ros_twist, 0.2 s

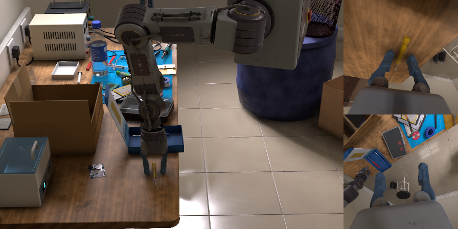R 407 -121 1080, 0 0 -100, 0 -100 0, 72. L 273 226 766, -8 21 -98, -93 -36 0, 28. Base. Camera -181 1458 1689, 27 -83 -50, -95 -30 -2

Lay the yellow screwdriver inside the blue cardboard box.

right_twist: {linear: {x: 0.000, y: 0.000, z: 0.000}, angular: {x: 0.00, y: 0.00, z: 0.00}}
right_gripper: {position: 0.072}
left_twist: {linear: {x: -0.001, y: -0.001, z: 0.005}, angular: {x: 0.00, y: 0.00, z: 0.00}}
left_gripper: {position: 0.018}
cmd_vel: {linear: {x: 0.000, y: 0.000}, angular: {z: 0.00}}
